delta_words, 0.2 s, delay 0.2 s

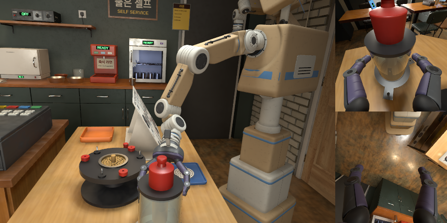R 446 6 1513, 0 100 0, -81 0 -59, 126, tips 0 -74 146, 0 74 147. L 1 349 498, -13 40 -91, -99 0 14, 97, tips 0 57 146, 0 -56 147. Base. Camera 480, 1 27 96, 100 -4 0

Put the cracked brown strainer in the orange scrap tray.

R right 0 L up 11 away 46 tipaway 2 cw 2 close 9t500509500i500520500
